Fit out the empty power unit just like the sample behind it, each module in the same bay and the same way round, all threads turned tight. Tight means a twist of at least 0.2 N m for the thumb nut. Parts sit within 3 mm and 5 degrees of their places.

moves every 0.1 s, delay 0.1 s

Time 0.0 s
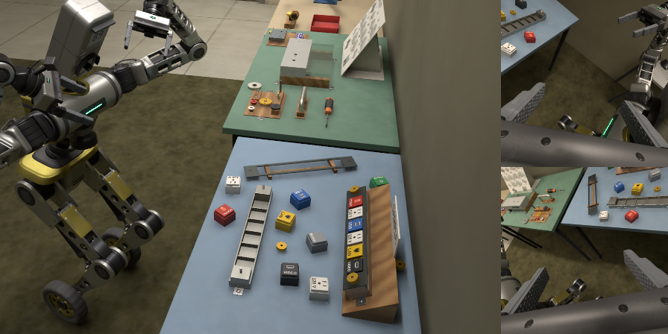C536 R400646517565563542535523409110e329672475 L420646603493553416405470489110e447674687

hold
R500497500 L500498500
R500491500e500491500 L500491500e500491500
R500484500e499483500 L500483500e500483500
R500477500e501478500 L500477500e500478499
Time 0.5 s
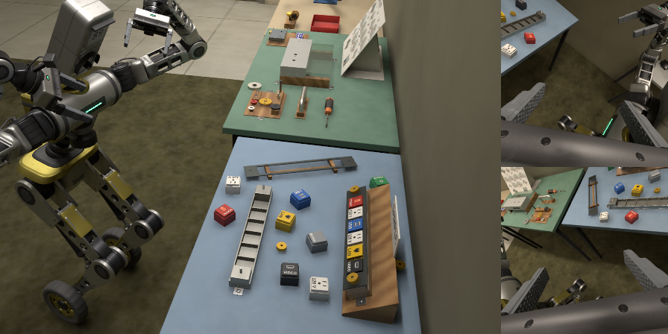C536 R400643517565563542535523409110e329670475 L420643603493553416405470489110e447672687

R500476500e503478500 L500477500e501478498
R500477500e502478500 L500477500e501477498
R500477500e500478500 L500477500e500477499
R500480500e499479500 L500479500e500479501
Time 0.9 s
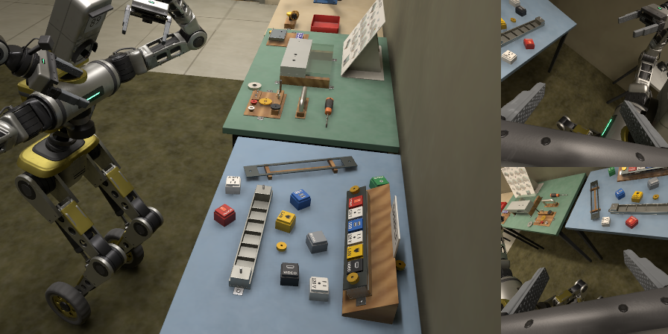C536 R400633517566563542535523409110e330660475 L420632603493553416405470489110e447662686

R500481500e499480500 L500480500e499480501
R500483500e498482500 L500483500e499483502
R500489500e496487500 L500490500e499488504
R500497500
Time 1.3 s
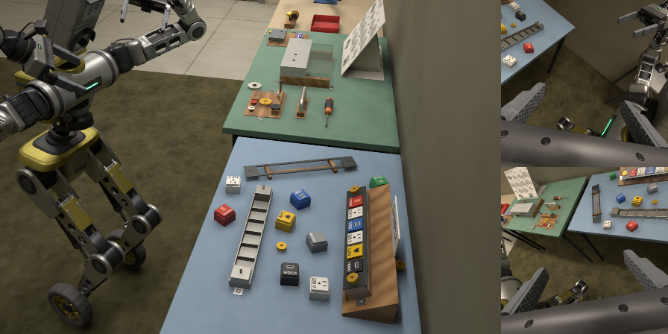C536 R400625517566563542536523409110e329651475 L420624603493553416405470489110e447653686

hold
hold
hold
hold
B501500498
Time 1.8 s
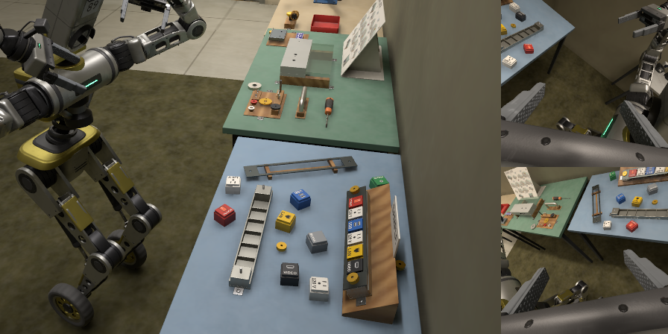C536 R400625517565563542535523409110e328650475 L420624603493553416405470489110e447652687

B505500491
B511500480
B517500470
B522499461
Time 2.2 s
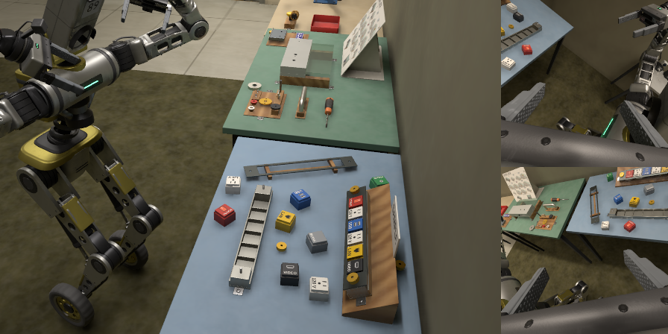C536 R399625514567563540533523408110e327650475 L422624600491553416405470491110e451652684

R500500499 L500500499 B527499452
R499500499 B531498443
B535498437
B539498431
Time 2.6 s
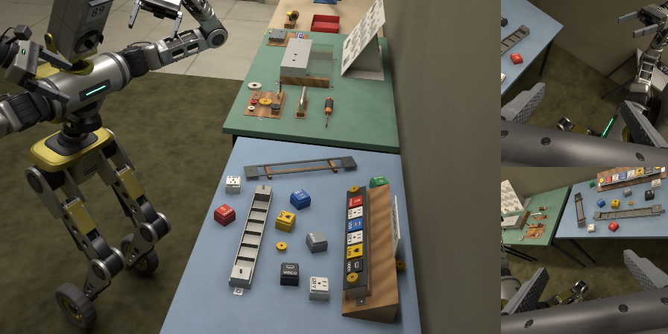C536 R396625503572563530519523405110e319650474 L431624584479553418405470505110e471652663

B541497427
B542497423
B543497421
R499500500 B544497420
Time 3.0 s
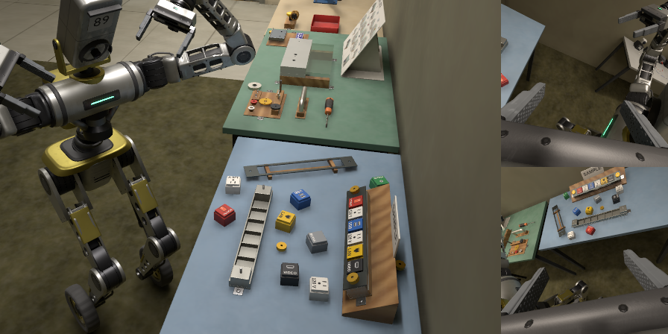C536 R388625485577563514498523403110e306650475 L440624557461553425408470526110e496652625

B544496422
B543497424
B540497427
L500500500 B537498432
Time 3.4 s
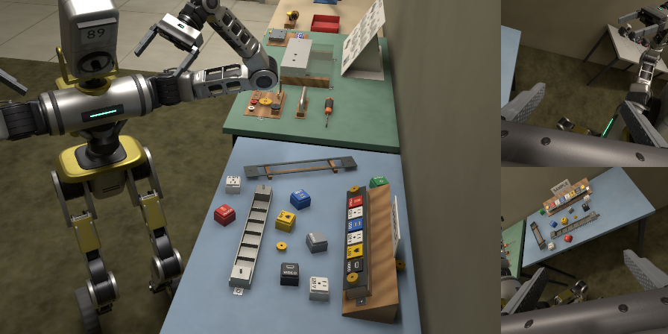C536 R375625469578563495475523406110e293650479 L443624527445553436417470547110e514652579

B534498438
R500500500 B531498445
B526499453
B521499462
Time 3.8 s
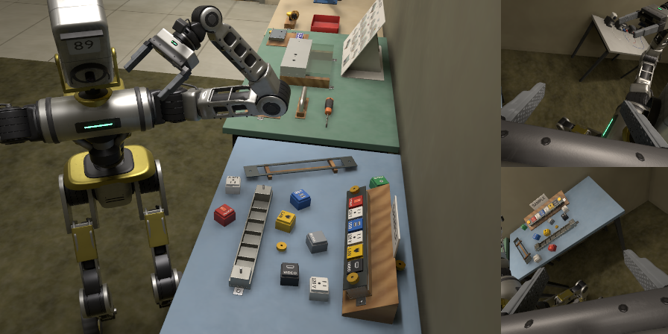C536 R362625459575563480457523413110e283650484 L439624502433553448428470562110e519652540

R501499501 B516500471
B510500481
L501500501 B504500492
R501500501 B501500502
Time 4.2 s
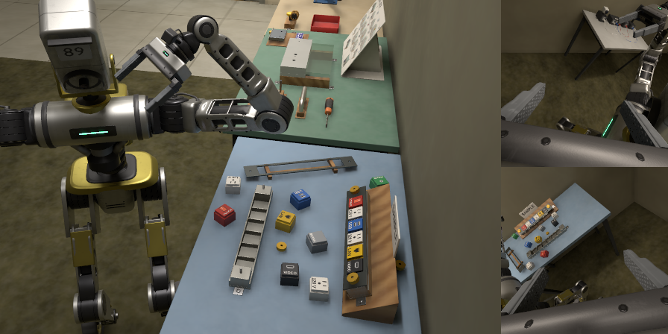C536 R355625455573563473449523417110e279650487 L436624491429553454434470568110e519652521

B500500511
B500500519
B501500528
B501500537
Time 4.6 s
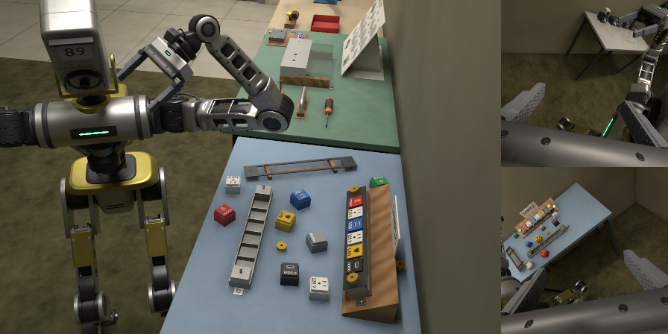C536 R358625454574563475452523416110e281650484 L438624492430553452432470566110e520652525

L501500500 B501500545
B501500551
R501499500 B501500558
B501500564
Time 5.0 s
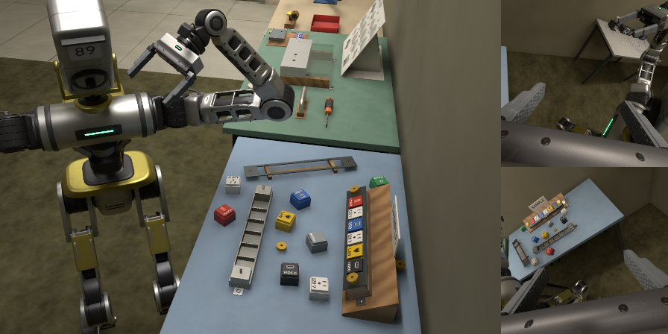C536 R371625450576563485463523410110e290650469 L445624498437553443424470557110e522652541

B501500569
R500500500 L500500501 B501500573
B501500577
B501500580
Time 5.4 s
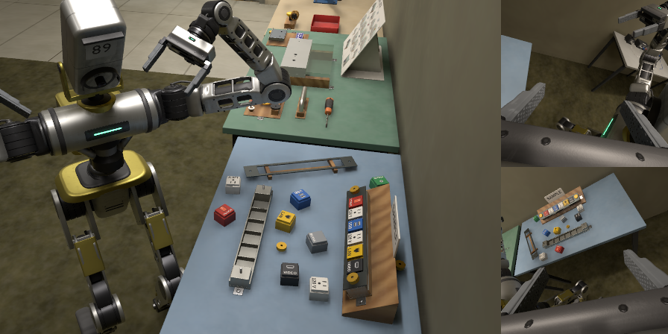C536 R392625446578563501483523404110e309650449 L454624510450553432413470540110e520652568

B501500581
B502500581
B502500581
B501500580
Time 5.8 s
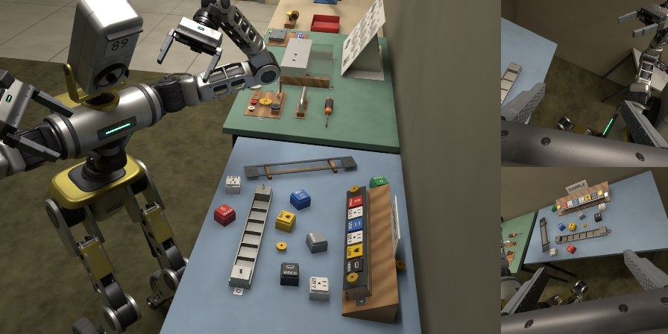C536 R416625448575563520507523403110e335650430 L461624525468553421406470517110e512652597

B501500577
B501500573
B501500569
B501500565
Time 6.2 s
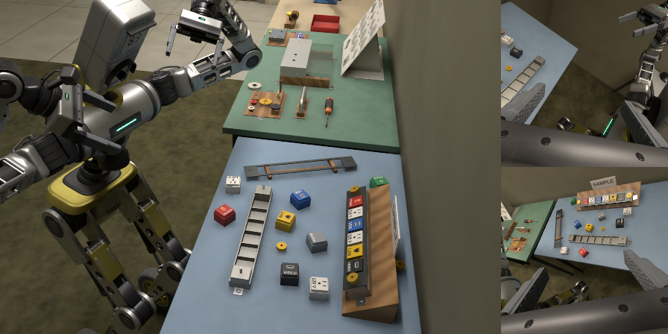C536 R439625456568563537529523407110e364650420 L464624541488553416405470495110e496652623

B501500559
B501500552
B501500544
B501500537
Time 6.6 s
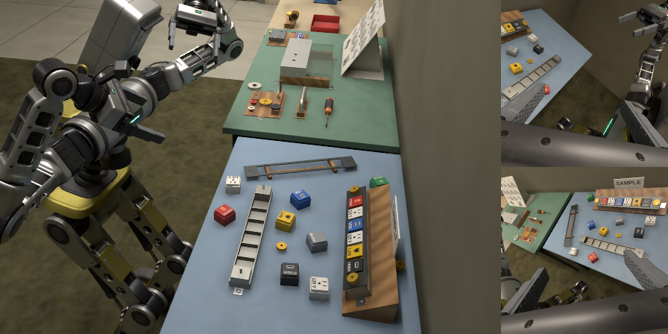C536 R455625465560563549546523414110e388650416 L464624554503553415407470478110e481652640

B500500529
R499500499 L500500499 B500500520
B500500511
hold
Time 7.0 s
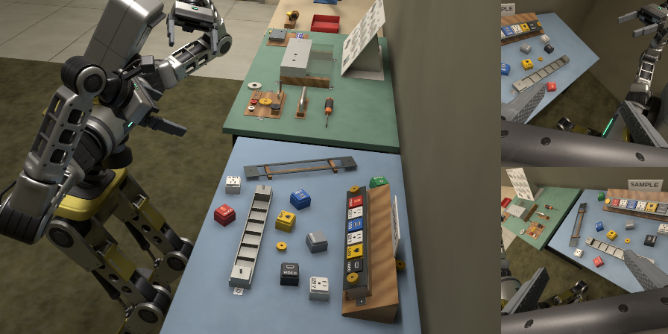C536 R462625471555563554553523419110e400650416 L464624560511553416410470469110e472652648

hold
hold
hold
R502507503499499501500 L505506501501499500500
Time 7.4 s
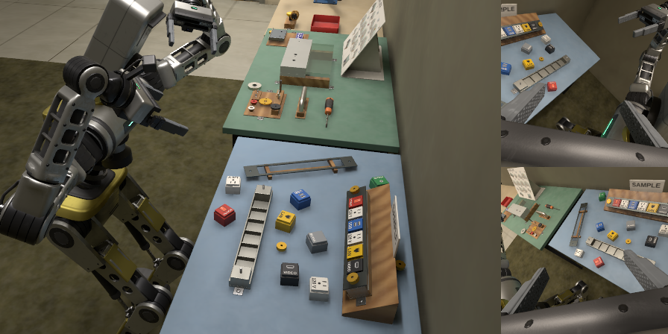C536 R462625471555563555554523419110e401650416 L463624560511553416410470469110e472652648

R504516506498499501493 L512514502502497499495
R508530512496498502500 L523525504503494498500
R511541517494496504491 L531535506505492498491
R514551520492495505500 L538543508506491498500
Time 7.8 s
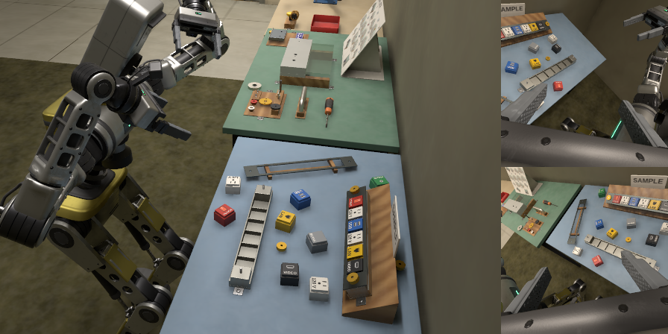C536 R464632474553566554555522419103e401652415 L469630561516555418411472464105e470656651

R516556522492495505494 L543548509507490497495
R516558523492495504500 L544550510507489497500
R516558523491495504494e515504501 L544550510507488498496
R515558523491495504500 L543550509508488498500
